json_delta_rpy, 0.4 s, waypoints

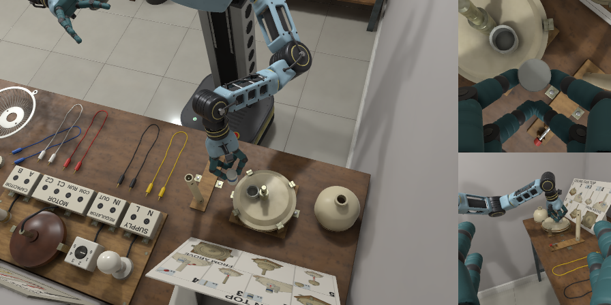R 400 -123 1158, 10 99 -7, 99 -11 -13, 112, tips 19 -66 131, 19 66 131, -19 66 131, -19 -66 131. L 561 394 938, 24 26 -94, 74 -67 1, 22, tips 19 19 130, 19 -19 131, -19 -5 130, -19 5 130. Base. Camera 883 670 1852, -36 -29 -89, -47 88 -10

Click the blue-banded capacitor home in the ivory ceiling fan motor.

{"right": {"position": {"x": 0.0, "y": 0.3, "z": -0.1}}, "left": {"position": {"x": 2.2, "y": 57.0, "z": 7.5}, "rotation": {"roll": 0.6, "pitch": -0.1, "yaw": 10.4}, "grip": 0.07, "thumb": {"thumb_x": 0.0, "thumb_y": -25.2, "thumb_z": -12.1}, "index": {"index_x": 0.0, "index_y": 38.9, "index_z": -24.0}, "middle": {"middle_x": 0.0, "middle_y": 33.1, "middle_z": -26.4}, "ring": {"ring_x": 0.0, "ring_y": -33.1, "ring_z": -26.4}}, "base": {"forward": -0.2, "left": -0.1, "turn_left": 0.0}}
